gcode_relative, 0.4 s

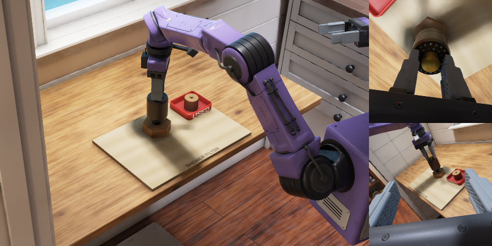R 447 -104 289, 35 93 -10, 89 -36 -26, 94. L 574 360 146, 0 0 -100, -82 58 0, 34. Base. Camera -666 1014 1095, 69 -41 -60, -48 -88 5

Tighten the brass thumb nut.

T2 G91 G1 X0.3 Y-0.2 Z-0.2 A0.0 B0.0 C-12.4 S12.7
